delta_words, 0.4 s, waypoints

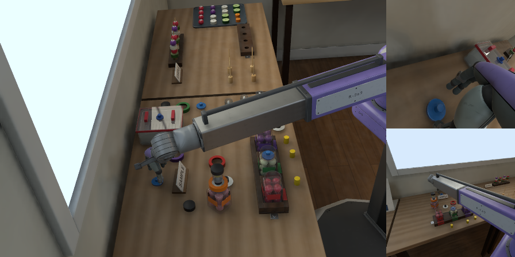R -213 1027 1023, 0 100 0, -42 0 91, 57, tips 15 12 122, 23 84 123, 6 83 123, -9 31 78, -18 32 70. Base. Camera 1071, -5 64 77, 100 9 0

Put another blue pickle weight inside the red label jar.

R down 15 near 4 cw 1 close 9t500505500i500496500m500493500r500500499l501500501 B500500500
